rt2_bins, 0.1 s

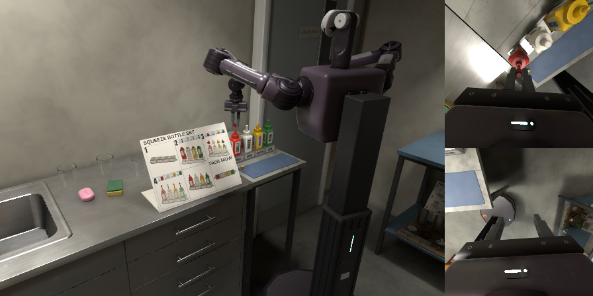R 402 -239 207, 0 0 -100, 26 -97 0, 64. L 480 243 212, 0 0 -100, -55 -83 0, 13. Base. Camera -947 912 751, 85 -36 -39, -38 -92 1

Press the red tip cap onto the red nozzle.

0 128 128 128 128 128 128 106 128 128 124 128 128 128 239 128 128 128
